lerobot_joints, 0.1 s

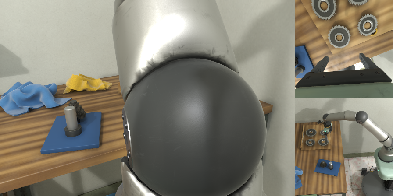R joints 13 42 -20 81 16 60 -16, 578 -264 135, -1 0 -100, -36 -93 0, 100. Torso joints 485. Base. Camera -121 109 357, 85 -38 -35, -42 -90 -5
{"j1.pos": 13.3, "j2.pos": 42.2, "j3.pos": -20.1, "j4.pos": 81.5, "j5.pos": 15.6, "j6.pos": 59.5, "j7.pos": -15.6, "grip.pos": 91, "t1.pos": 484.9, "forward.pos": 0.0, "left.pos": 0.0, "turn_left.pos": 0.0}

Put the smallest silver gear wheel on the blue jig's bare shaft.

{"j1.pos": 12.3, "j2.pos": 47.3, "j3.pos": -19.7, "j4.pos": 76.4, "j5.pos": 16.7, "j6.pos": 59.0, "j7.pos": -11.6, "grip.pos": 94, "t1.pos": 484.9, "forward.pos": 0.0, "left.pos": 0.0, "turn_left.pos": 0.0}
